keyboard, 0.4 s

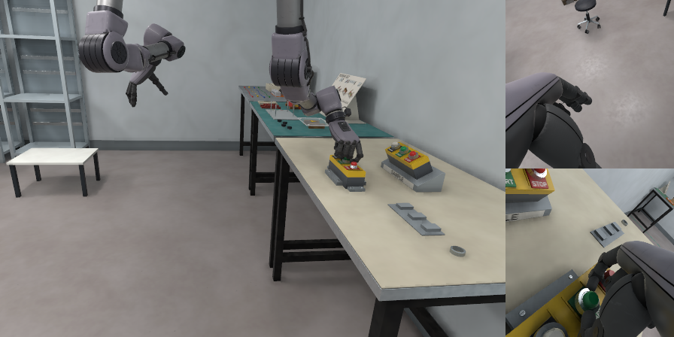R 326 350 1078, 0 100 0, 45 0 -89, 12, tips 14 28 108, 23 65 110, 5 44 63, -12 42 56, -28 40 51. L -375 188 1274, 23 92 33, 95 -28 13, 96, tips 15 12 123, 26 -105 124, 5 -106 125, -16 -106 122, -40 -102 103. Base. Camera 1211, 1 34 94, 100 -4 0

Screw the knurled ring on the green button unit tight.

R> d1 s1 q16 x12 thumb -4 -21 9 index 2 21 12 middle 0 -1 0 ring 0 -1 0
